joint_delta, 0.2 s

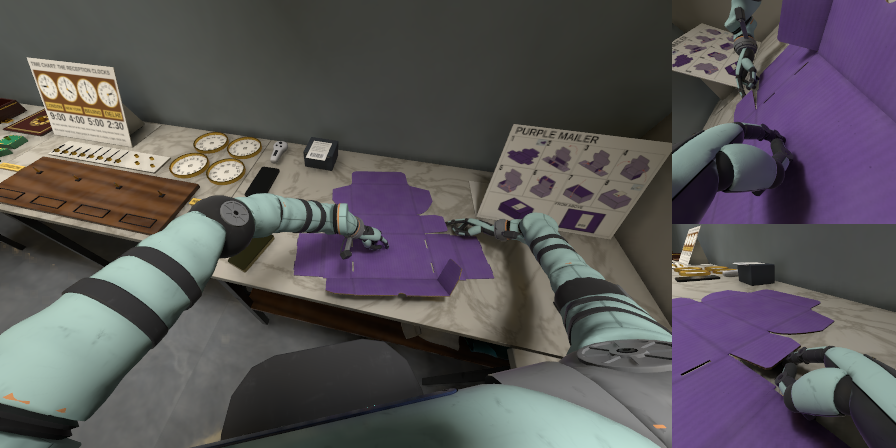R joints 21 51 -7 40 136 -84 -19, 434 -476 -2, -12 66 -74, 99 14 -3, 0, tips 27 65 80, 27 95 101, 4 34 54. L joints 89 -4 -120 49 -24 19 113, 439 -186 6, 1 -6 -100, -9 99 -6, 0, tips 28 -65 79, 25 -93 102, 5 -34 54. Torso joints 295. Base. Head -10 49. Camera 103 -12 615, 59 -11 -80, -17 -99 1

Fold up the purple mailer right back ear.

R436513503615492585608500t501500500i498495501m499499500 L502466460461497523522500t500500500i497513504m500500500 B500500500
